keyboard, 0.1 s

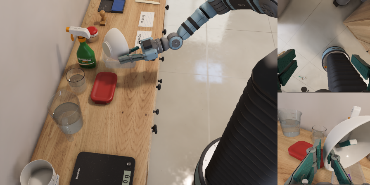R -84 866 826, -96 21 -19, -23 -16 96, 12. L 261 790 59, 0 100 0, -61 0 79, 120. Camera 991, -1 80 59, 100 2 0

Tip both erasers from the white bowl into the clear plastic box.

R> d2 w1 k2 j2 x12
